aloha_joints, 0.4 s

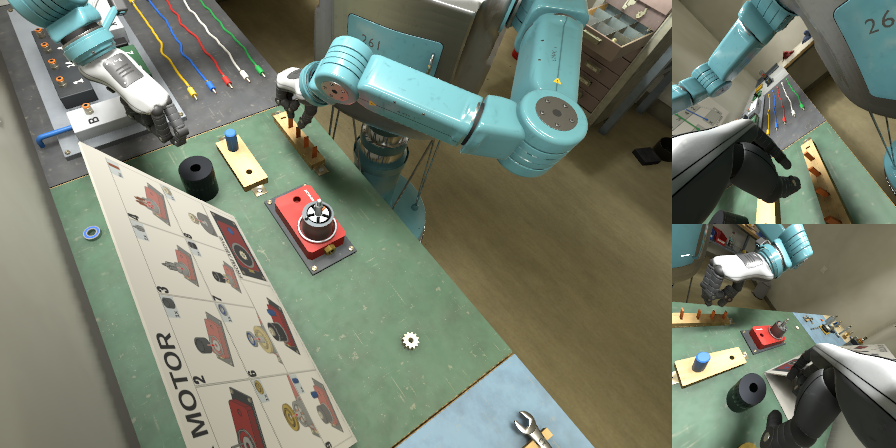R joints 96 49 -71 79 113 -81 -51, 558 -243 142, 0 0 -100, 17 99 0, 31, tips 16 15 108, 16 79 109, 6 43 74. L joints 95 13 -84 101 105 -57 -29, 366 -103 90, -5 -9 -99, 36 93 -11, 5, tips 15 -32 124, 15 -61 125, 7 -43 73. Torso joints 239. Base. Camera 879 171 621, -52 -17 -84, -42 91 8
[1.650, 0.233, -1.463, 1.764, 1.834, -0.997, -0.501, 0.05, 0.015, -0.032, 0.124, 0.015, -0.061, 0.125, 0.007, -0.043, 0.073, 1.683, 0.863, -1.243, 1.378, 1.970, -1.410, -0.882, 0.33, 0.016, 0.015, 0.108, 0.016, 0.079, 0.109, 0.006, 0.043, 0.074, 0.239, 0.000, 0.000, 0.000]

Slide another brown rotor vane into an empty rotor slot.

[1.590, 0.123, -1.533, 1.764, 1.755, -0.926, -0.493, 0.06, 0.015, -0.032, 0.124, 0.016, -0.061, 0.125, 0.007, -0.043, 0.074, 1.685, 0.864, -1.242, 1.381, 1.970, -1.411, -0.880, 0.33, 0.015, 0.015, 0.108, 0.015, 0.079, 0.108, 0.006, 0.043, 0.074, 0.238, 0.000, 0.000, 0.000]
